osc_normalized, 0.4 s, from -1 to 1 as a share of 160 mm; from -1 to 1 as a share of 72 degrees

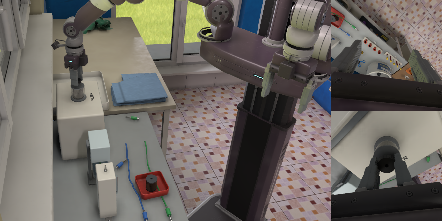R 432 -569 298, 0 -1 -100, -86 -51 0, 31. L 340 235 546, 0 0 -100, 0 100 0, 94. Base. Camera 1147 528 1019, -63 -54 -55, -68 73 6

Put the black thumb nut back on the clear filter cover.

[-0.001, -0.003, -0.038, 0.001, 0.001, -0.097, 0.47, 0.000, 0.000, 0.000, 0.000, 0.000, 0.000, -1.00, 0.000, 0.000, 0.000]
